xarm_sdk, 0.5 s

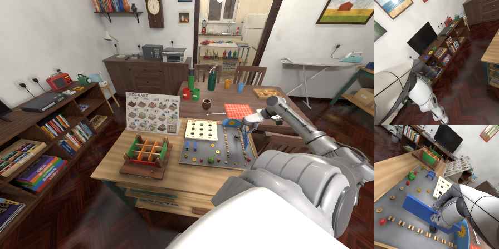R 275 -706 149, 0 0 -100, 82 57 0, 1, tips 17 41 134, 26 58 135, 7 59 135, -12 40 67. L 352 418 493, -1 0 -100, -97 -26 1, 104, tips 9 10 133, 25 -112 135, 6 -113 135, -11 -113 131. Base. Head -42 42. Camera 113 -57 720, 55 -50 -67, -67 -74 0
right.set_servo_cartesian([275.4, -705.9, 148.7, 180.0, -0.2, 125.1])
right.set_gripper_position(10)
right.move_thumb(17.0, 41.1, 133.9)
right.move_index(26.2, 58.2, 135.4)
right.move_middle(7.0, 58.9, 134.7)
right.move_ring(-11.5, 40.3, 67.4)
left.set_servo_cartesian([352.3, 417.8, 492.7, 179.7, 0.1, -75.1])
left.set_gripper_position(850)
left.move_thumb(8.8, 9.9, 133.1)
left.move_index(24.9, -112.5, 134.8)
left.move_middle(6.5, -112.6, 135.3)
left.move_ring(-11.4, -113.2, 131.3)
base.move(0.0, 0.0, 0.0)
head.move(-42.0, 42.1)

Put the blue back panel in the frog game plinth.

right.set_servo_cartesian([338.1, -640.5, 177.7, 179.6, -0.9, 113.0])
right.set_gripper_position(0)
right.move_thumb(18.1, 55.0, 129.0)
right.move_index(24.4, 51.3, 132.7)
right.move_middle(6.2, 53.2, 131.9)
right.move_ring(-11.4, 40.7, 67.0)
left.set_servo_cartesian([352.5, 418.0, 492.6, 179.7, 0.0, -75.1])
